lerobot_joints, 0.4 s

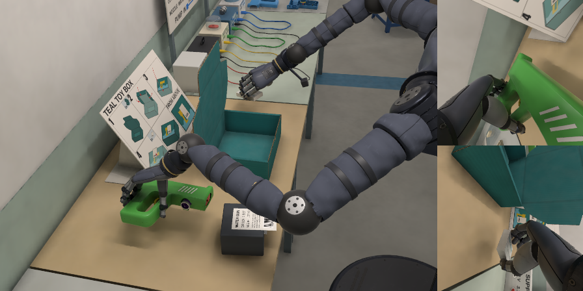R joints 93 40 -127 81 23 -3 24, 694 -212 78, 65 -16 -74, 28 96 3, 44, tips 15 19 124, 21 79 125, 4 76 125, -12 71 122, -28 74 109. L joints 46 50 -40 79 27 -65 15, 657 479 110, 4 43 -90, -100 -3 -5, 85, tips 16 3 125, 21 -100 126, 4 -93 125, -13 -93 122, -28 -93 108. Torso joints 702. Base. Camera 0 1152 966, 43 -68 -59, -87 -49 -6
{"right_j1.pos": 92.5, "right_j2.pos": 40.2, "right_j3.pos": -126.7, "right_j4.pos": 81.0, "right_j5.pos": 22.6, "right_j6.pos": -3.5, "right_j7.pos": 23.8, "right_grip.pos": 45, "right_thumb_x.pos": 15.0, "right_thumb_y.pos": 18.5, "right_thumb_z.pos": 124.1, "right_index_x.pos": 21.3, "right_index_y.pos": 78.5, "right_index_z.pos": 125.2, "right_middle_x.pos": 3.8, "right_middle_y.pos": 75.6, "right_middle_z.pos": 125.2, "right_ring_x.pos": -12.4, "right_ring_y.pos": 71.3, "right_ring_z.pos": 121.7, "right_little_x.pos": -27.6, "right_little_y.pos": 74.0, "right_little_z.pos": 109.2, "left_j1.pos": 46.4, "left_j2.pos": 49.8, "left_j3.pos": -40.3, "left_j4.pos": 78.7, "left_j5.pos": 26.5, "left_j6.pos": -64.8, "left_j7.pos": 14.9, "left_grip.pos": 88, "left_thumb_x.pos": 15.8, "left_thumb_y.pos": 3.5, "left_thumb_z.pos": 125.1, "left_index_x.pos": 20.9, "left_index_y.pos": -100.4, "left_index_z.pos": 125.8, "left_middle_x.pos": 3.6, "left_middle_y.pos": -92.5, "left_middle_z.pos": 125.3, "left_ring_x.pos": -12.6, "left_ring_y.pos": -93.5, "left_ring_z.pos": 121.9, "left_little_x.pos": -28.1, "left_little_y.pos": -92.9, "left_little_z.pos": 107.9, "t1.pos": 701.7, "forward.pos": 0.0, "left.pos": 0.0, "turn_left.pos": 0.0}

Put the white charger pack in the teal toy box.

{"right_j1.pos": 90.6, "right_j2.pos": 42.6, "right_j3.pos": -118.7, "right_j4.pos": 89.2, "right_j5.pos": 23.3, "right_j6.pos": -26.6, "right_j7.pos": 29.4, "right_grip.pos": 30, "right_thumb_x.pos": 15.9, "right_thumb_y.pos": 28.6, "right_thumb_z.pos": 122.2, "right_index_x.pos": 20.2, "right_index_y.pos": 70.4, "right_index_z.pos": 124.2, "right_middle_x.pos": 3.9, "right_middle_y.pos": 72.5, "right_middle_z.pos": 124.3, "right_ring_x.pos": -12.4, "right_ring_y.pos": 70.3, "right_ring_z.pos": 121.7, "right_little_x.pos": -27.6, "right_little_y.pos": 73.8, "right_little_z.pos": 109.2, "left_j1.pos": 42.1, "left_j2.pos": 59.4, "left_j3.pos": -37.9, "left_j4.pos": 100.4, "left_j5.pos": 38.3, "left_j6.pos": -66.7, "left_j7.pos": 8.3, "left_grip.pos": 73, "left_thumb_x.pos": 13.9, "left_thumb_y.pos": -24.6, "left_thumb_z.pos": 127.2, "left_index_x.pos": 19.9, "left_index_y.pos": -83.5, "left_index_z.pos": 128.3, "left_middle_x.pos": 4.0, "left_middle_y.pos": -77.8, "left_middle_z.pos": 123.4, "left_ring_x.pos": -12.5, "left_ring_y.pos": -88.4, "left_ring_z.pos": 121.9, "left_little_x.pos": -28.1, "left_little_y.pos": -92.9, "left_little_z.pos": 108.1, "t1.pos": 701.9, "forward.pos": 0.2, "left.pos": 0.0, "turn_left.pos": 0.0}
